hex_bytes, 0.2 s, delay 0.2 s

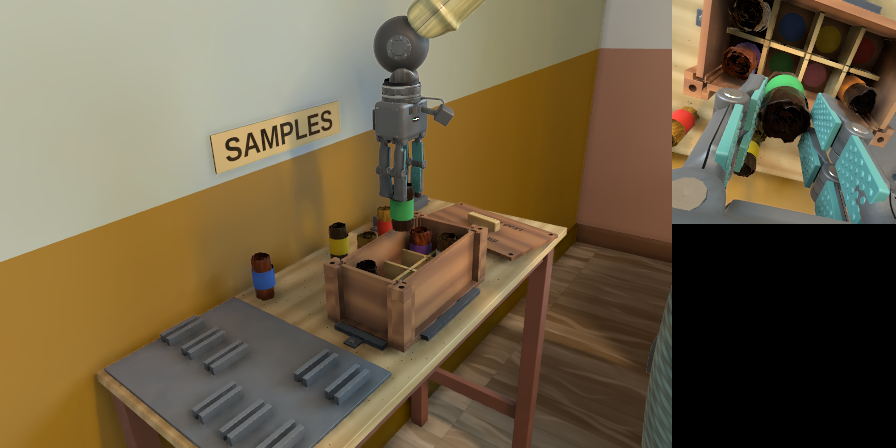R 95 304 855, -1 100 0, -65 -1 -76, 38. Camera 507, -2 40 92, 100 6 0

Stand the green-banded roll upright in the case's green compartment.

80E7FB803800800801B06
